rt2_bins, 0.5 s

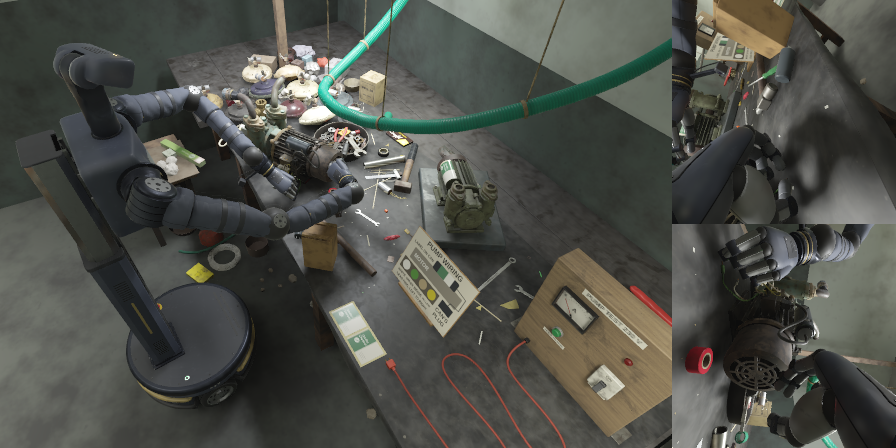R 738 -103 893, 74 49 -46, -43 87 24, 26, tips 15 26 125, 24 67 125, 6 67 126, -10 41 66, -21 39 59. L 558 6 766, 41 3 -91, -20 98 -6, 3, tips 17 -34 106, 18 -61 108, 7 -43 74, -10 -40 66, -21 -39 60. Base. Camera 33 -1117 1932, 37 57 -73, 83 -55 0

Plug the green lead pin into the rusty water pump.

0 128 128 128 128 128 128 186 128 128 128 128 128 128 128 128 128 128 128 128 128 128 128 136 130 126 126 129 128 245 128 128 128 128 128 128 128 128 128 128 128 128 128 128 128 128 128 128
